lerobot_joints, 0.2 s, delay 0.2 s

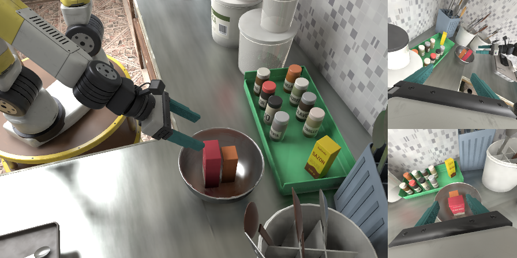R joints -15 8 -14 116 53 25 99, 646 -68 225, 61 43 -66, 58 -82 0, 78. L joints 35 -5 -16 100 46 85 94, 454 358 366, 58 -54 -61, -54 -82 21, 110. Camera 892 -503 846, -32 55 -77, 87 49 -1
{"right_j1.pos": -14.7, "right_j2.pos": 7.9, "right_j3.pos": -14.5, "right_j4.pos": 115.6, "right_j5.pos": 53.4, "right_j6.pos": 25.1, "right_j7.pos": 99.4, "right_grip.pos": 71, "left_j1.pos": 35.1, "left_j2.pos": -4.7, "left_j3.pos": -15.9, "left_j4.pos": 99.8, "left_j5.pos": 45.7, "left_j6.pos": 84.6, "left_j7.pos": 93.6, "left_grip.pos": 100}

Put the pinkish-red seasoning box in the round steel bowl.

{"right_j1.pos": -17.6, "right_j2.pos": -3.1, "right_j3.pos": -15.6, "right_j4.pos": 118.5, "right_j5.pos": 36.7, "right_j6.pos": 28.9, "right_j7.pos": 116.2, "right_grip.pos": 100, "left_j1.pos": 35.1, "left_j2.pos": -4.7, "left_j3.pos": -15.9, "left_j4.pos": 99.8, "left_j5.pos": 45.7, "left_j6.pos": 84.5, "left_j7.pos": 93.7, "left_grip.pos": 100}
